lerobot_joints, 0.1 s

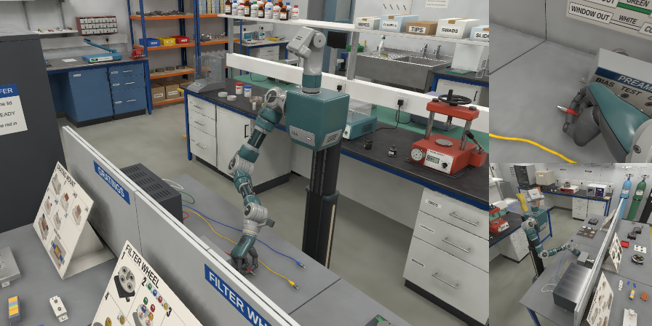R joints 29 11 -68 84 1 -52 84, 496 156 -5, 1 42 -91, 100 -2 1, 0, tips 18 36 105, 19 56 107, 7 43 64, -10 41 58, -21 40 52. Torso joints 845. Base. Camera 1210 961 946, -59 -69 -42, -77 64 1
{"j1.pos": 29.4, "j2.pos": 11.4, "j3.pos": -68.4, "j4.pos": 84.0, "j5.pos": 1.2, "j6.pos": -51.7, "j7.pos": 83.6, "grip.pos": 0, "thumb_x.pos": 18.3, "thumb_y.pos": 36.2, "thumb_z.pos": 105.2, "index_x.pos": 18.7, "index_y.pos": 56.1, "index_z.pos": 107.0, "middle_x.pos": 6.6, "middle_y.pos": 43.5, "middle_z.pos": 64.4, "ring_x.pos": -10.1, "ring_y.pos": 40.7, "ring_z.pos": 57.6, "little_x.pos": -21.5, "little_y.pos": 40.2, "little_z.pos": 52.5, "t1.pos": 844.6, "forward.pos": 0.0, "left.pos": 0.0, "turn_left.pos": 0.0}

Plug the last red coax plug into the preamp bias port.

{"j1.pos": 29.8, "j2.pos": 12.0, "j3.pos": -68.7, "j4.pos": 86.2, "j5.pos": 1.1, "j6.pos": -54.0, "j7.pos": 85.0, "grip.pos": 0, "thumb_x.pos": 21.0, "thumb_y.pos": 56.9, "thumb_z.pos": 90.9, "index_x.pos": 23.7, "index_y.pos": 35.2, "index_z.pos": 92.2, "middle_x.pos": 6.6, "middle_y.pos": 44.5, "middle_z.pos": 62.8, "ring_x.pos": -10.4, "ring_y.pos": 41.0, "ring_z.pos": 57.4, "little_x.pos": -21.0, "little_y.pos": 40.2, "little_z.pos": 52.3, "t1.pos": 845.5, "forward.pos": -0.1, "left.pos": 0.0, "turn_left.pos": 0.0}
